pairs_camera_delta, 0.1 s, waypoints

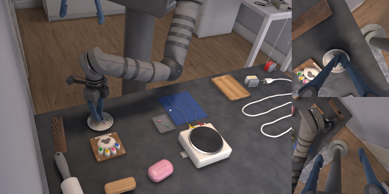R -220 -279 918, -10 74 67, -97 -20 9, 124. L -186 73 1023, -7 75 66, 33 -60 72, 1. Camera 773, 9 -74 -67

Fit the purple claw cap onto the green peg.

R: position x=+0 y=+0 z=+0 rotation rx=+0.0 ry=+0.1 rz=-0.1 | L: position x=+1 y=-7 z=-7 rotation rx=+0.0 ry=+0.7 rz=+0.5 grip=-1
